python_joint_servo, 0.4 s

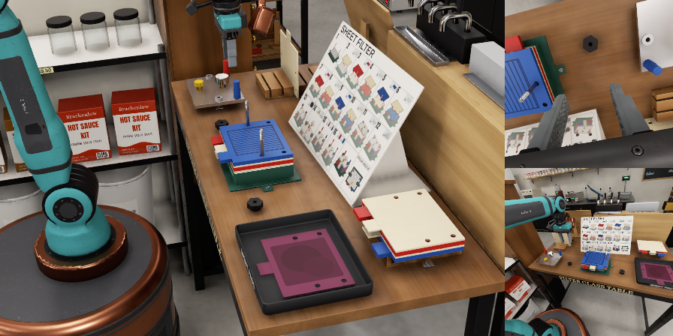R joints 17 -14 108 -1 85 -7, 498 -134 203, 0 -1 -100, 17 99 -1, 48. Camera -73 -1692 897, 31 79 -52, 92 -39 -4
arm.servo_j([0.292, -0.236, 1.891, -0.011, 1.484, -0.119])
arm.gripper.move(0.048)

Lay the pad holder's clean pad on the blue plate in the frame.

arm.servo_j([0.078, -0.153, 1.811, -0.001, 1.481, 0.095])
